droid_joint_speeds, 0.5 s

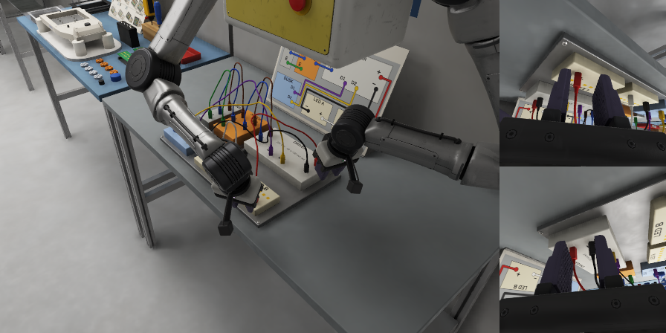R joints 22 31 -110 127 -2 -71 35, 80 -29 111, 9 37 -93, -96 27 1, 29. L joints -37 17 -86 100 -58 -94 119, -135 31 91, 37 20 -91, -46 89 0, 29. Torso joints 607. Base. Camera -532 -501 714, 48 62 -62, 78 -62 -1

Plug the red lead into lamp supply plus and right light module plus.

[-0.69, -0.11, 0.06, 0.03, -0.42, -0.77, 0.69, 0.73, 0.04, 0.31, -0.14, 0.43, 0.42, 0.16, -0.49, 0.73, -0.001, 0.000, 0.000, 0.000]
